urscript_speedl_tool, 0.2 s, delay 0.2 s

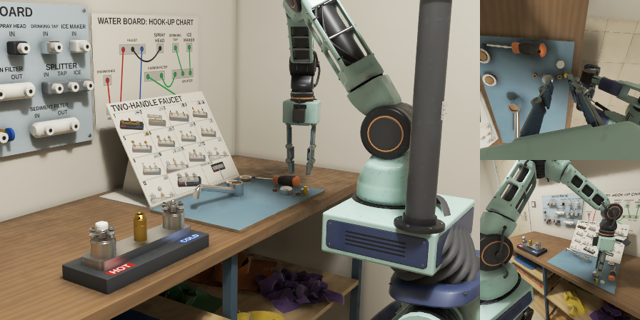R 170 375 1644, 0 100 -1, 96 -1 -28, 36. Base. Camera 467, 0 21 98, 100 -1 0

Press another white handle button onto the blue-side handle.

speedl(in_tool([0.010, 0.006, 0.010, 0.00, 0.00, 0.00]), a=5)
rq_move(188)
set_base([0.000, 0.000, 0.00])
